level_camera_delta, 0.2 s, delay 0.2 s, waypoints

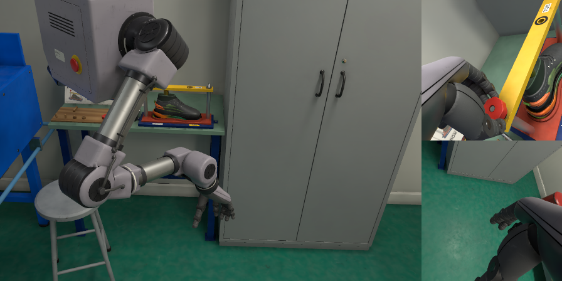R 24 809 884, -14 96 -26, 63 29 72, 96, tips 15 -12 123, 26 105 124, 5 106 125, -16 106 122, -40 102 103. L -288 700 1710, -1 100 0, -61 0 -79, 29, tips 15 -25 124, 22 -69 125, 5 -69 125, -12 -42 56, -27 -39 52. Base. Camera 1691, 2 51 86, 100 -4 0

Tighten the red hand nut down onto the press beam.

R500500500500500500500t500500500i500500500 L499500500499557499485t501482495i499510498m500508498r500498499l500499499 B500500500
